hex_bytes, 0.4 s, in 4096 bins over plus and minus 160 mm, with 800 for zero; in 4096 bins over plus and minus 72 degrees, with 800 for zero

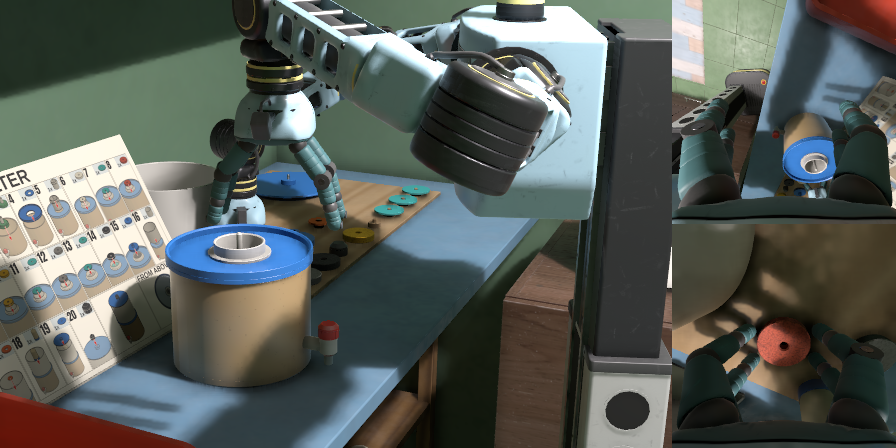R -154 618 1624, 0 100 0, 98 0 18, 57, tips 19 -37 131, 19 37 131, -19 37 131, -19 -37 131. L -62 344 1090, 0 100 0, -99 0 13, 112, tips 18 66 131, 19 -66 131, -19 -66 131, -19 66 131. Base. Camera 640, 0 31 95, 100 -1 0

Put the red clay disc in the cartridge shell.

8008008008008008009E38008528008007C18008007B4801800846800800800800800800800000800800800800800800800800800800800800800800800
